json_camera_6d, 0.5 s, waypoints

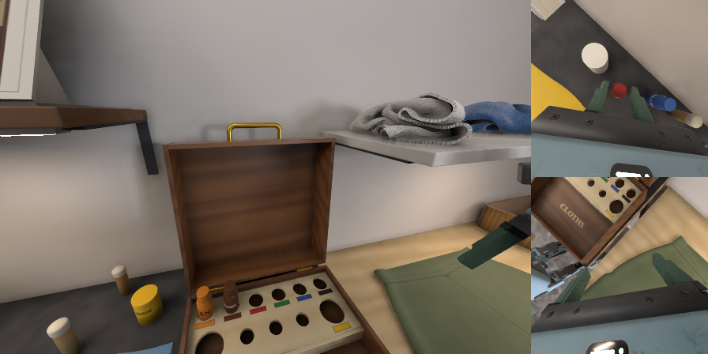R 302 149 224, -43 79 44, 34 -32 89, 110. L -766 259 230, -36 69 64, 71 -24 66, 37. Base. Head -9 20. Camera 395, 0 -94 -34
{"right": {"position": [0.302, 0.149, 0.224], "rotation": [-0.839, -0.529, 0.130, 0.337, -0.317, 0.886], "gripper": 0.110}, "left": {"position": [-0.766, 0.259, 0.230], "rotation": [-0.606, -0.687, 0.402, 0.712, -0.242, 0.659], "gripper": 0.037}, "base": [0.000, 0.000, 0.000], "head": [-0.149, 0.350]}

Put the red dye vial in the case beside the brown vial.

{"right": {"position": [0.302, 0.149, 0.224], "rotation": [-0.839, -0.529, 0.130, 0.337, -0.317, 0.886], "gripper": 0.110}, "left": {"position": [-0.766, 0.259, 0.230], "rotation": [-0.605, -0.687, 0.402, 0.712, -0.242, 0.659], "gripper": 0.033}, "base": [0.000, 0.000, 0.000], "head": [-0.149, 0.350]}
